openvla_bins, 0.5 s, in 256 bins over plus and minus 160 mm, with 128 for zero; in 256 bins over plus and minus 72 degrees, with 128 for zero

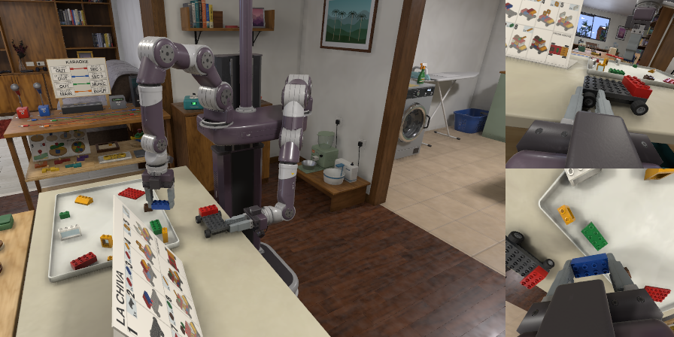R -318 122 1116, -1 92 40, -100 -2 1, 63. L -78 199 1122, -89 17 -42, -46 -36 81, 27. Base. Camera 662, 1 -91 -41

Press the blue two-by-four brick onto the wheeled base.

236 126 131 129 92 112 143 128 128 128 128 128 128 0 128 128 128
